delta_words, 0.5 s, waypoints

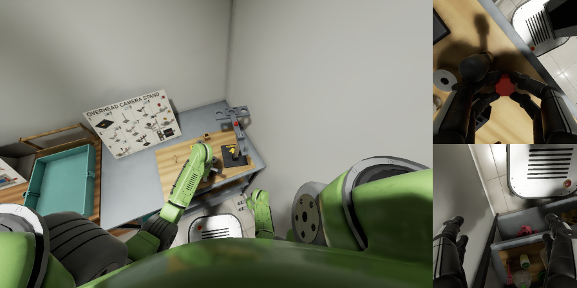R 223 1018 147, 0 100 0, -99 0 -13, 126, tips 18 -74 147, 18 74 147, -18 74 147, -18 -74 147. L -58 768 269, 0 100 0, -39 0 -92, 11, tips 19 14 146, 18 -14 145, -18 -15 145, -18 15 146. Base. Head -7 59. Camera 1666, 0 85 52, 100 0 0

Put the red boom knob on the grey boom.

R right 0 tipaway 0t500500500i500500500m500500500r500500500 L right 5 up 61 away 21 close 11t500493497i500512495m500513495r500487495 B500500500
